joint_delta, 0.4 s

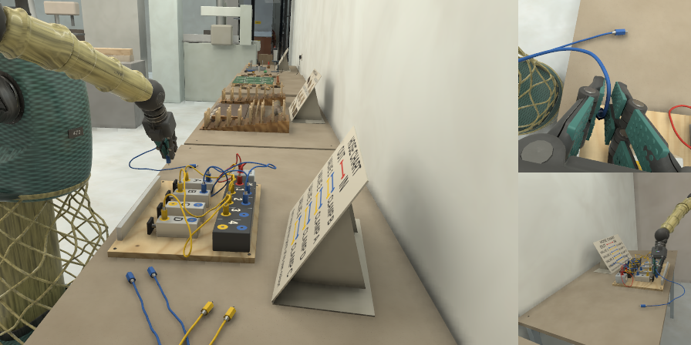R joints 121 33 62 132 -64 -33 -20, 482 92 123, -11 55 -83, 98 20 0, 12. Torso joints 583. Base. Camera 1202 -1000 501, -34 88 -33, 93 36 3

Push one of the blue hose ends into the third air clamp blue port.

R502581569435617362375495 B500500500
